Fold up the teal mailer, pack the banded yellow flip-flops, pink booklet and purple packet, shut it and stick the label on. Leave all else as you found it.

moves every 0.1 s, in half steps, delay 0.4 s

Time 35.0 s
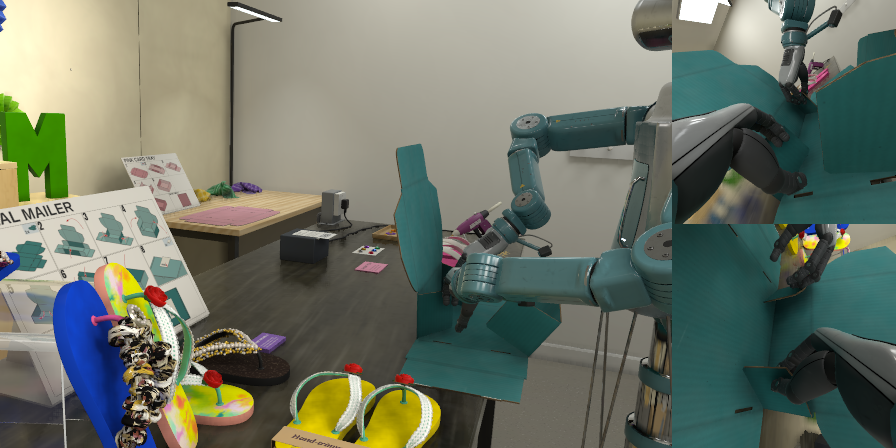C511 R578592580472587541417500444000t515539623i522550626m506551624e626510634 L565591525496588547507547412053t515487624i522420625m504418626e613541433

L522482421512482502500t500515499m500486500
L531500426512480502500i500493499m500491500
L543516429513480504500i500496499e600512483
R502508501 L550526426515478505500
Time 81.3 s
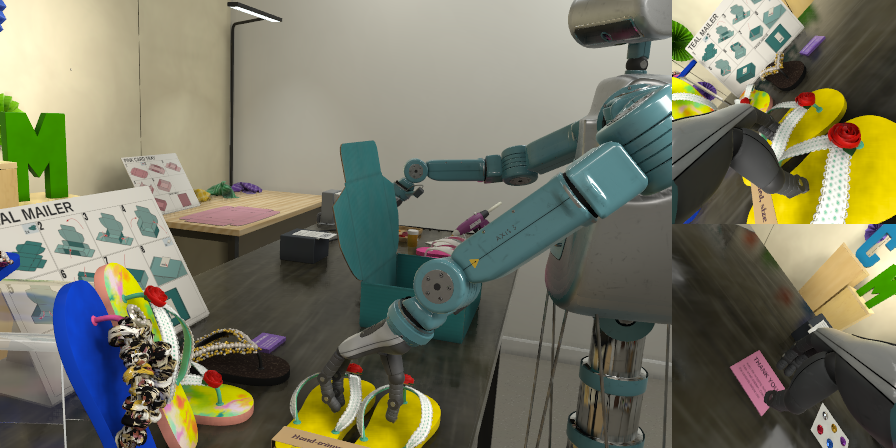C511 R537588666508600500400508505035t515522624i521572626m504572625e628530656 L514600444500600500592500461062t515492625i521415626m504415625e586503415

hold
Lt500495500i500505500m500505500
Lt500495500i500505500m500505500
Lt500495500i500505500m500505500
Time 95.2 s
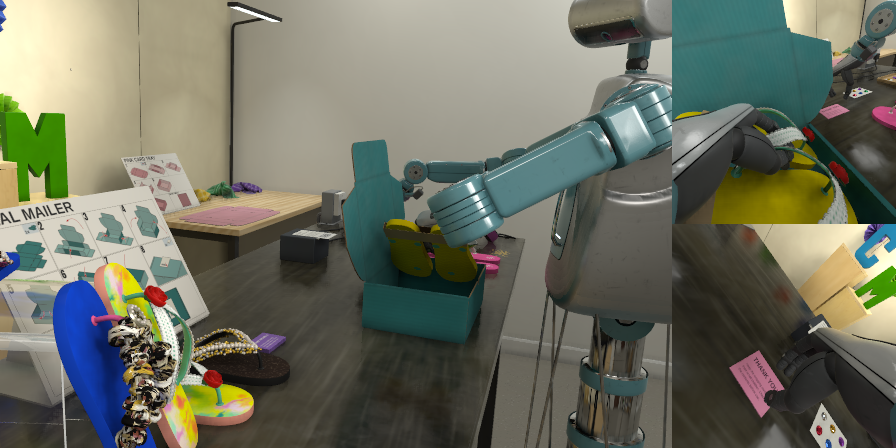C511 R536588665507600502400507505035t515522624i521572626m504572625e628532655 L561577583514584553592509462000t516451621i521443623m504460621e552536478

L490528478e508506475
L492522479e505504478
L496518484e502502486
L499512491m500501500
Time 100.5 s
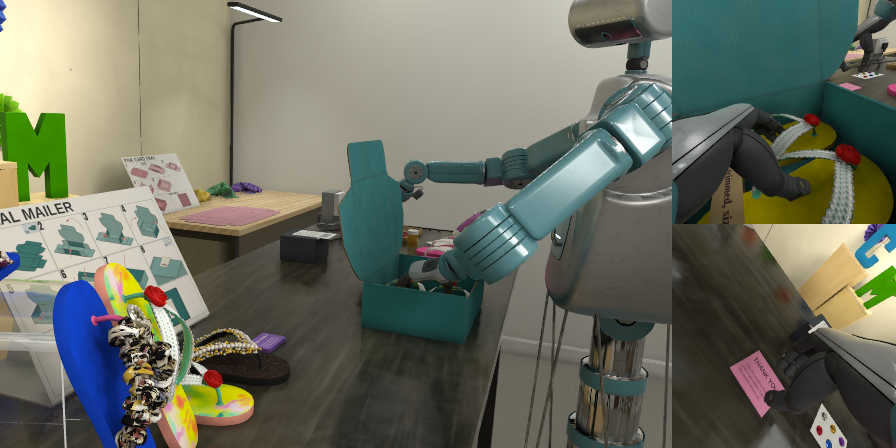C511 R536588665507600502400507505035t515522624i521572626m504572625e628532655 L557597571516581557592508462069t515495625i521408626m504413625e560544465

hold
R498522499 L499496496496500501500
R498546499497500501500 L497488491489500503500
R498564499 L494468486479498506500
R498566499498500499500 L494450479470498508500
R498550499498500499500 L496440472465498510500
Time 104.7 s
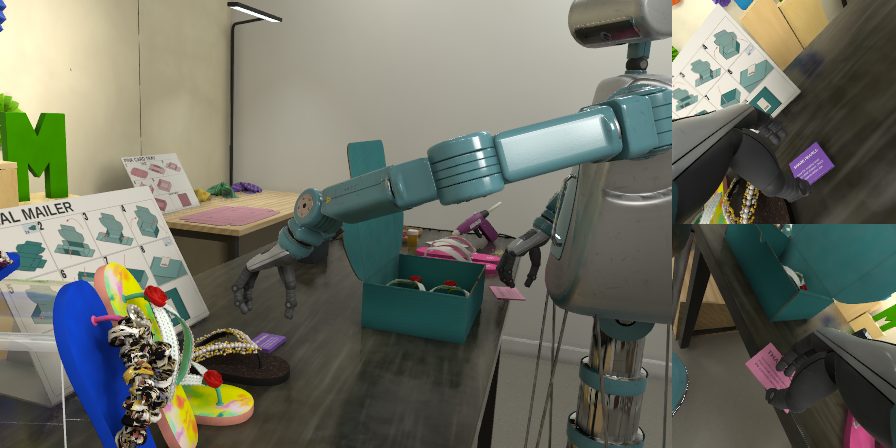C511 R622599613493600503400494494024t516528623i521566625m504570625e689516663 L473590518500600500593500463070t515496624i521410626m504411625e547517464

R510494495504522528500
R511496493504520528500t500497501 L500500500
R509496492503520530500
R508496494503522530500
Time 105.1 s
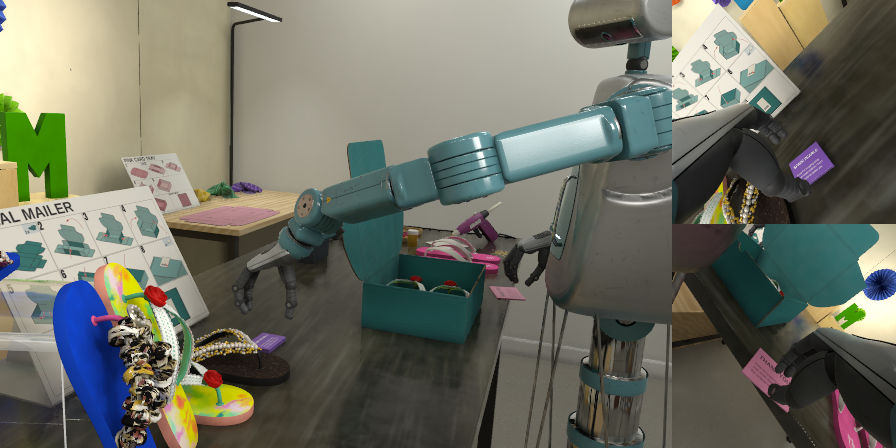C511 R623597612475597506404474507023t516529623i521565625m504569625e694521659 L473590518501600500593500463070t515496624i521410626m504411625e547517464

R508496494504520528500
R506496494504516522500
R504496495502512515500
R503500497501506509500
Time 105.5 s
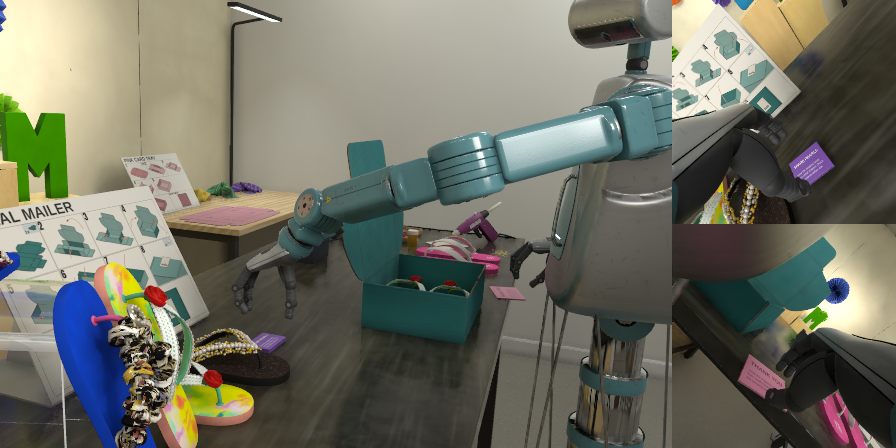C511 R624596611456589514414454520029t515524624i521568625m504569625e702529651 L473590518500600500593500463070t515496624i521410626m504411625e547517464

hold
R500500500500500500500
hold
hold
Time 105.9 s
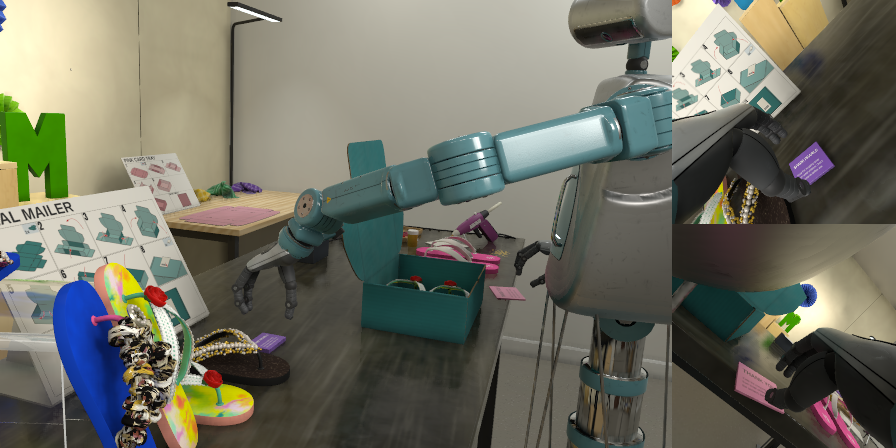C511 R625595610445581520424442529029t515524624i521568625m504569625e706534645 L473590518501600500593500463070t515496624i521410626m504411625e547517464

hold
hold
L498500499
hold
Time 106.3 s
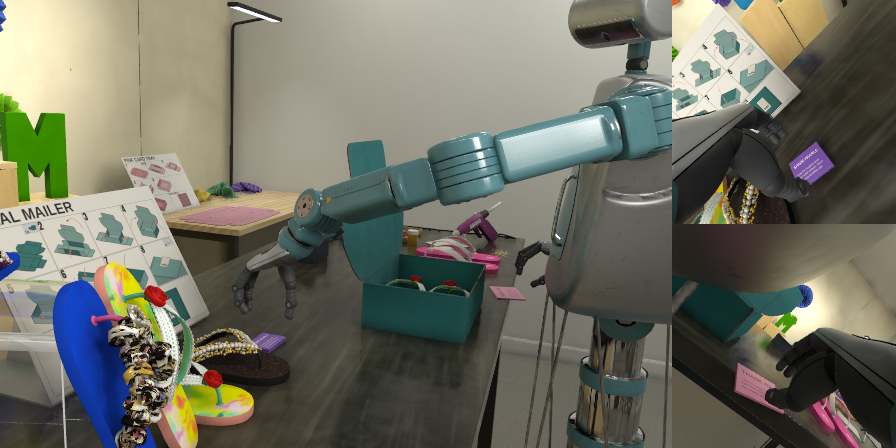C511 R625595610445581521424441528029t515524624i521568625m504569625e706534645 L473590518500600500593500463070t515496624i521410626m504411625e547517464

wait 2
R503506499500496506500
R503510497503490511500
R506518495505482518500
R508522494506476523500
R511524493504474526500
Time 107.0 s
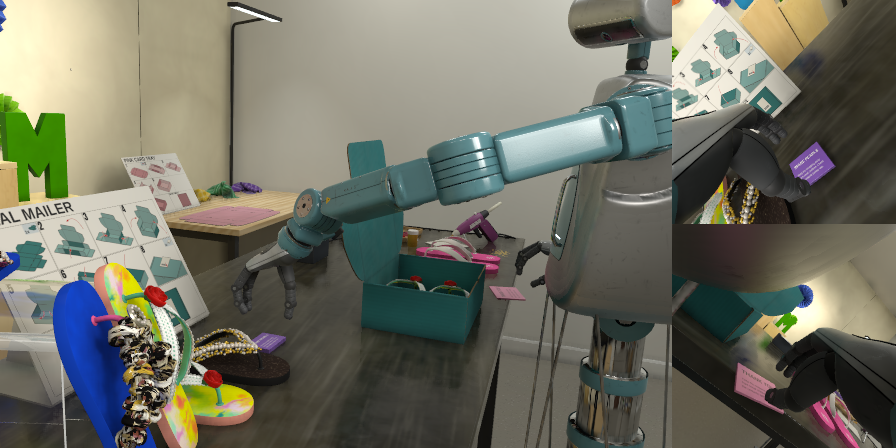C511 R625595610444581521425441528029t515524624i521568625m504569625e706534645 L473590518500600500593500463070t515496624i521410626m504411625e547517464

R509526492504476526500
R504528493504478528500
R499530496504482528500
R488528498504490528500
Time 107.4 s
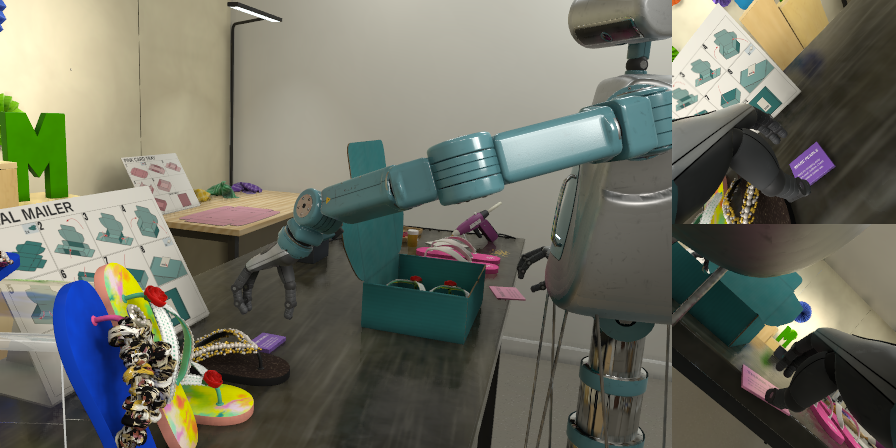C511 R626598608431571515431429516029t515524624i521568625m504569625e704535645 L473590518501600500593500463070t515496624i521410626m504411625e547517464

R477526499502496526500t500501500i500499500m500499500
R475516501501500517500t500505499i500498500m500499500
R477506501501500509500t500503500
R485502502t500505500i500496500m500496500
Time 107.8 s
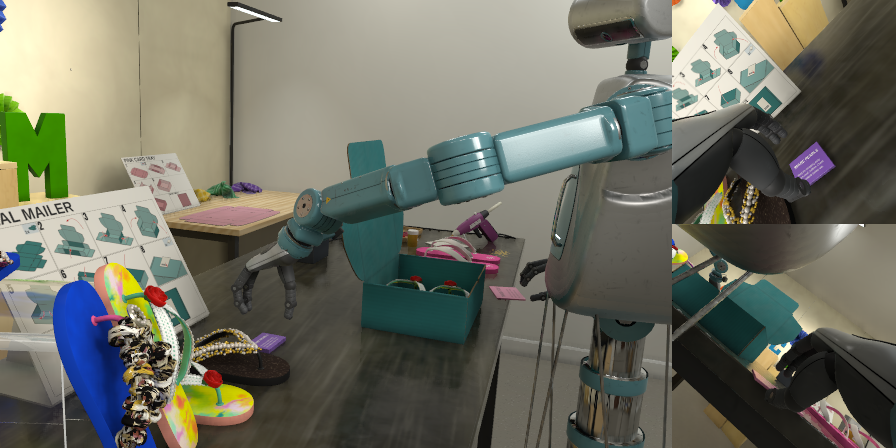C511 R626604607416554505446416504029t515524624i521568625m504569625e701543641 L473590518501600500593500463070t515496624i521410626m504411625e547517464

R494504500i500496500
R500504500t500504500i500496500m500496500
R503504499t500504500i500495500m500496500
R504504499t500504500i500496500m500496500
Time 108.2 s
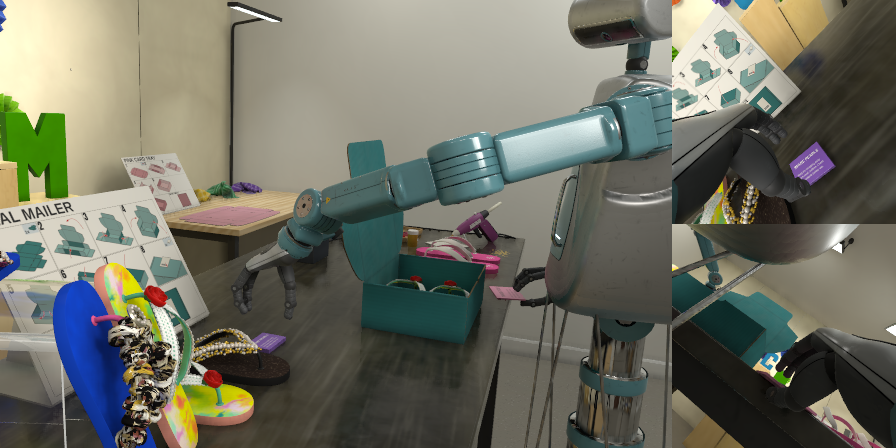C511 R621606607410544505456410502024t515528624i521567625m504568625e698549637 L473590518501600500593500463070t515496624i521410626m504411625e547517464

Rt499504500i500495500m500496500
R502500501t499504500i500495500m500496500
R502494501t500504500i500495500m500496500
R497480501t500504500i500495500m500496500
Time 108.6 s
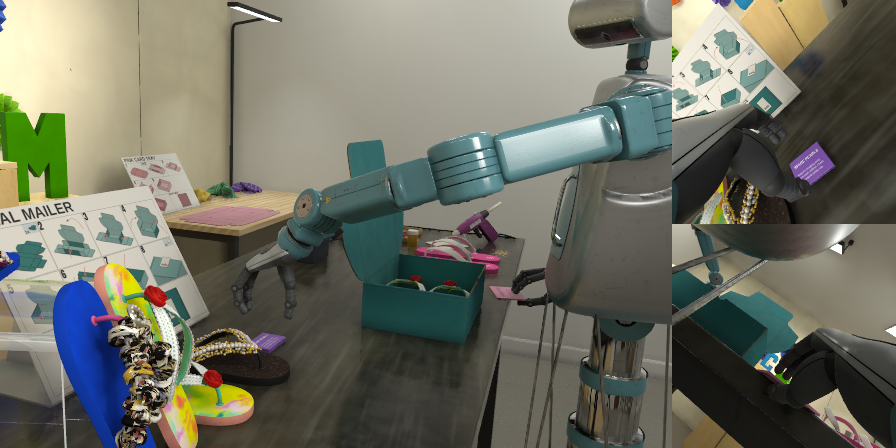C511 R621607607410544505456410502014t516532624i521561625m504563625e698549637 L473590518500600500593500463070t515496624i521410626m504411625e547517464

R494466500499500497500t500501500m500496500
R487452500500500494500t500499500i500500499m500496501
R483442501499500491500m500496500
R481438500499500489500t500502500i500498500m499500500
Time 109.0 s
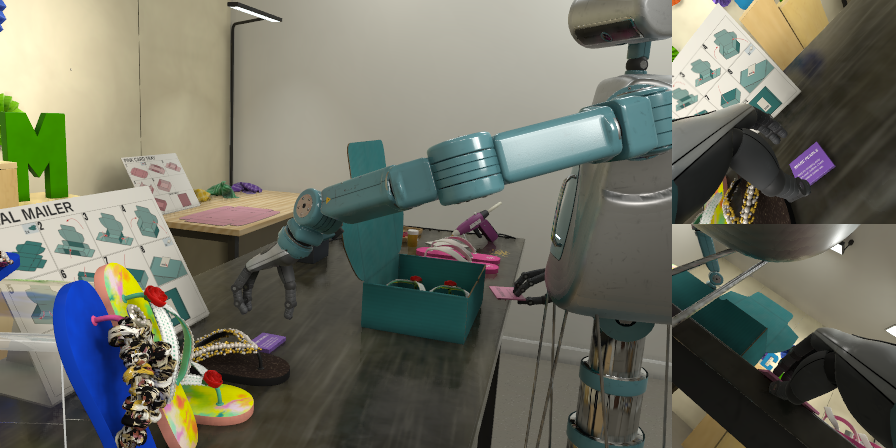C511 R621606607410544505456410502005t515536625i521556626m504558625e699548638 L473590518501600500593500463070t515496624i521410626m504411625e547517464

R483442501499500489500t501507498i500495499m500500499
R489464501500500492500t501512496i499491497m500499498
Rt501514495i499490496m501497498
Ri499492497m500496498
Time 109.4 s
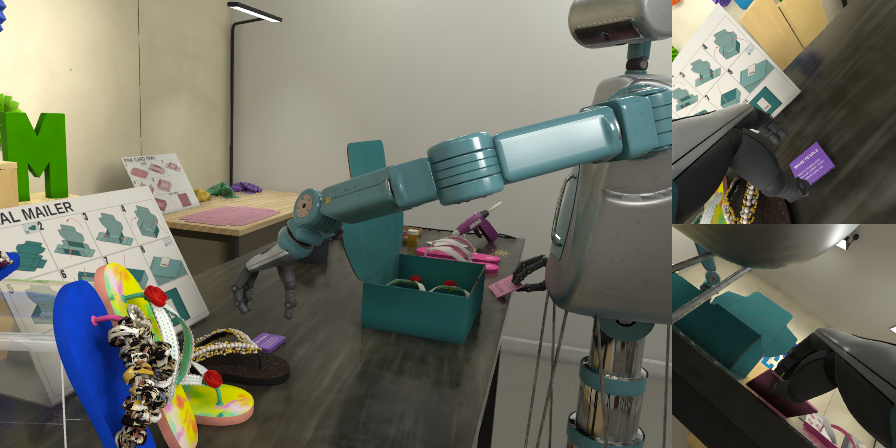C511 R618594607414550505450413503003t515536625i521555625m504553625e700540645 L473590518500600500593500463070t515496624i521410626m504411625e547517464

R500500500499500502500
hold
R497492503500496500500
R489476509501490496500
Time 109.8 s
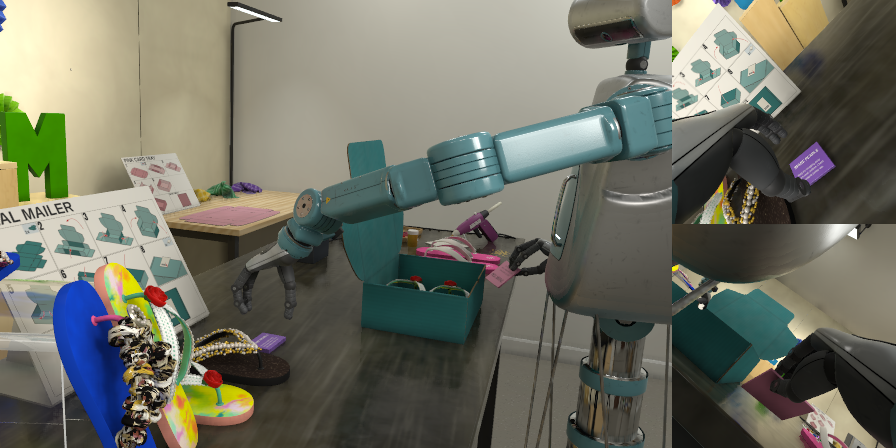C511 R617589607416553505447415503000t515538624i521552625m504554625e700536648 L473590518500600500593500463070t515496624i521410626m504411625e547517464

R478456518501482490500
R468436523502472486500
R463422526502466486500
R461418526501464484500
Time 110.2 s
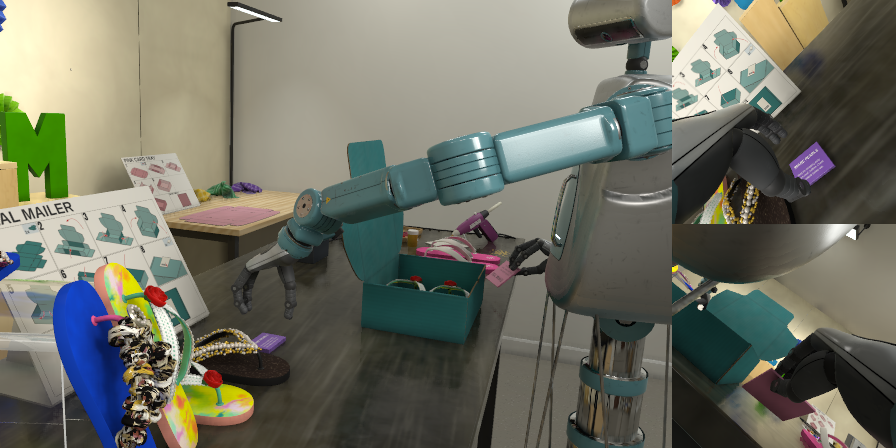C511 R616588607416553503447415502000t515538624i521552625m504554624e699533651 L473590518500600500593500463070t515496624i521410626m504411625e547517464

R455430511502468486500
R443452487503472490500
R433472460502476492500
R426486442502480494500 L500500500
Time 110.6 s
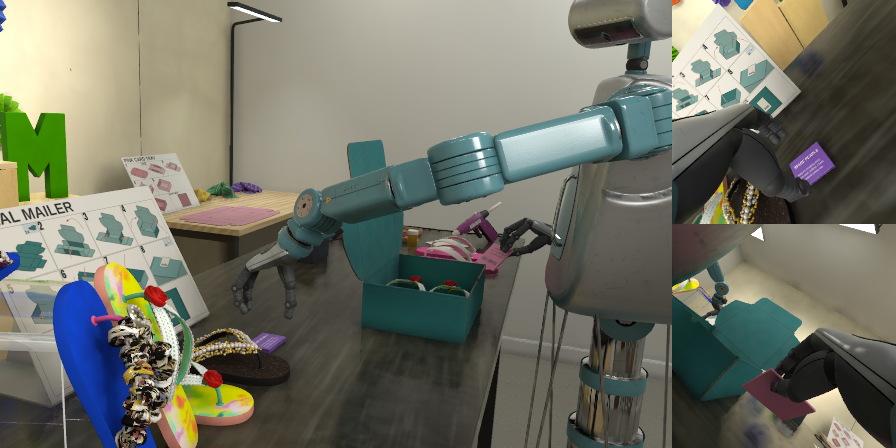C511 R610574612422562487439421489000t515538624i521552625m504554624e688510665 L473590518500600500593500463070t515496624i521410626m504411625e547517464

R422496434501482496500
R424498435501484496500e491622468
R426496435501484498500e455600478
R429496432501484498500e421574490
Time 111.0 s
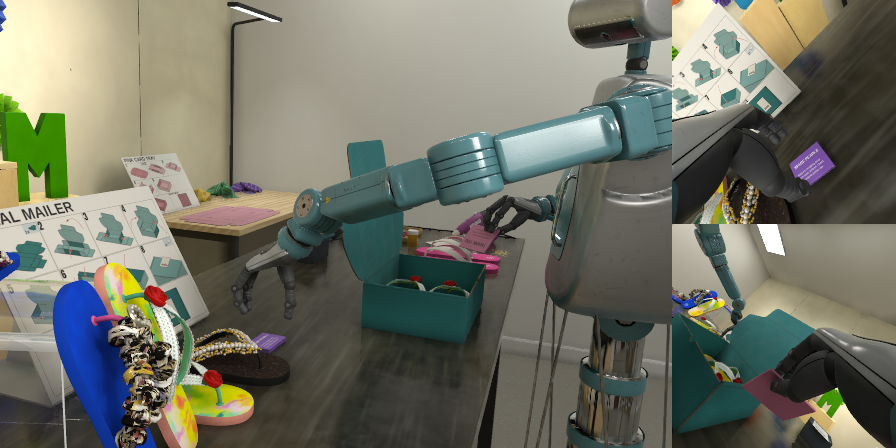C511 R597566607432568474436427475000t515538624i521552625m504554624e686510666 L473590518500600500593500463070t515496624i521410626m504411625e547517464

R430498430503482499500e398552498
R439504420503480497500e385536498
R446510410504480495500e377526491
R451530416504484495500
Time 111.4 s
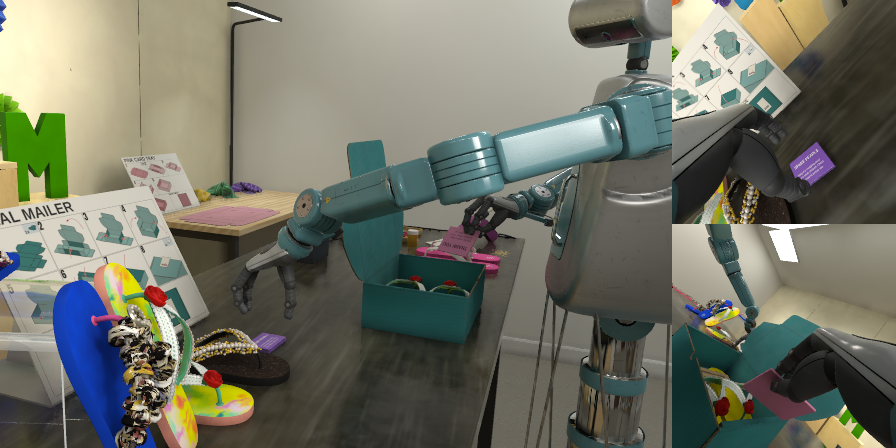C511 R581565593437570466438429467000t515538624i521552625m504554624e677531662 L473590518500600500593500463070t515496624i521410626m504411625e547517464

R453550429504488495500
R463560451504492495500
R473560473
R485550487503500497500
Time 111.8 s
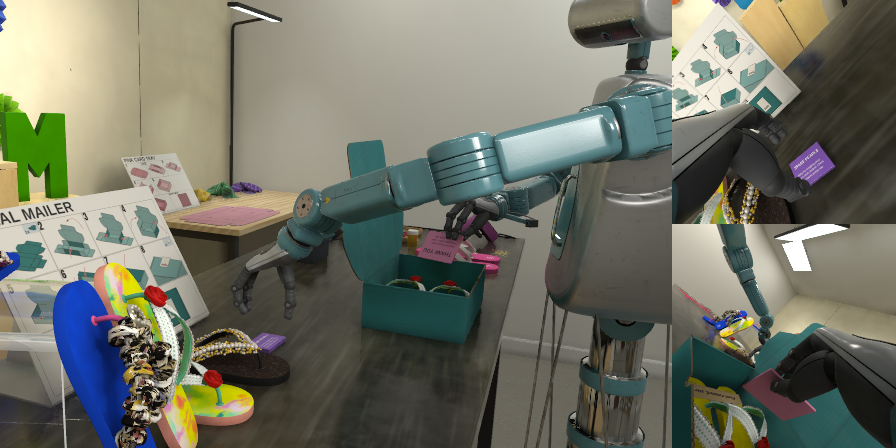C511 R569566575444572459442431458000t515538624i521552625m504554624e654538659 L473590518500600500593500463070t515496624i521410626m504411625e547517464

R495534494
R500516500
hold
hold
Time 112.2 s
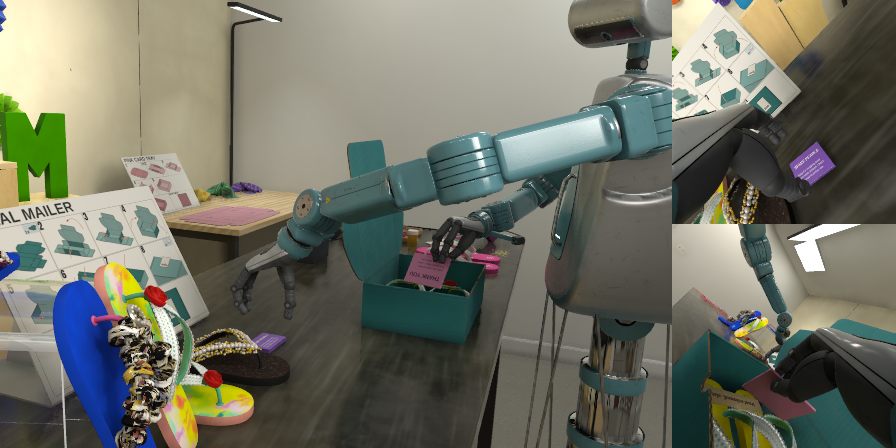C511 R562580566448575458442434453000t515538624i521552625m504554624e646546652 L473590518501600500593500463070t515496624i521410626m504411625e547517464

hold
R503504503503500497500t502510497i500493497m500498499 L500524500499498502500
R508510507507500492500t501504499i500497499m500499500 L500546500
R513518512510500486500t500499500i500501500m500501500 L501558503e501524523
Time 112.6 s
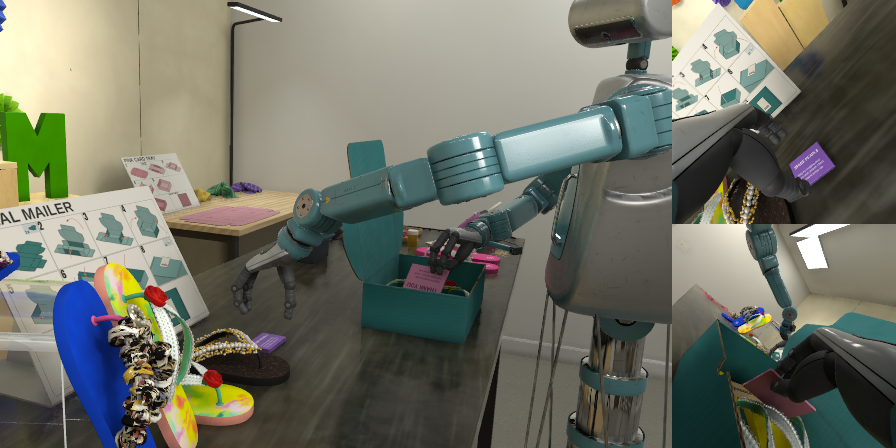C511 R562582566449575459441434453000t515538624i521552625m504554624e646547651 L473590518500600500593500463070t515496624i521410626m504411625e547517464

R517524514512500483500t500499500i499502500 L499556502
R518526516514500481500t500499500i500503500m500502500 L499544502
R520522517514500481500t500499499i500503500m500503500 L500528500t500496500i500502500m500503500
R519514514513500485500t500497499i500507500m500505500 L500512500t500490500i500507500m500508500
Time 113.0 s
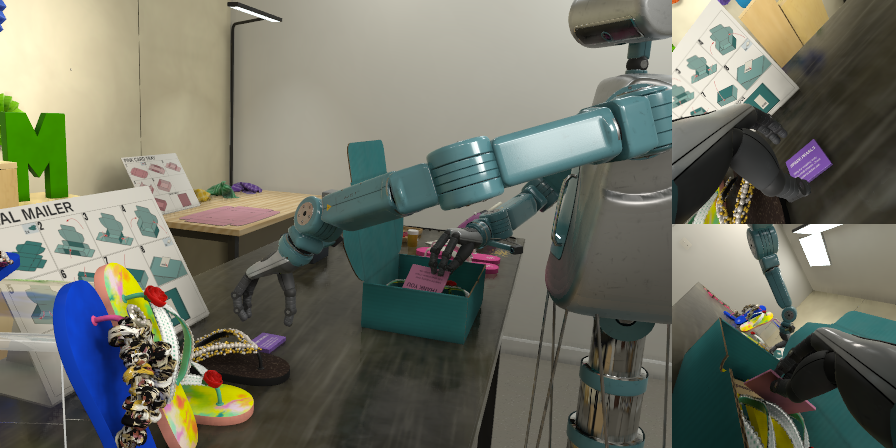C511 R563583567451578461439438451001t515537624i521552625m504554625e644543654 L473596518500600500593500464070t515496624i521410626m504411625e547521467

R515504511510500488500t501494499i500511500m500507499 Lt500487500i500511500m500512500
R508488507i500509500 Lt500488500i500511500m500512500
R503472503501500496500t501497500i500504500m501504500e484466512 L501502498t500489500i500511500m500512500
R499448504501498498500 Lt500499500i500512500m500505500
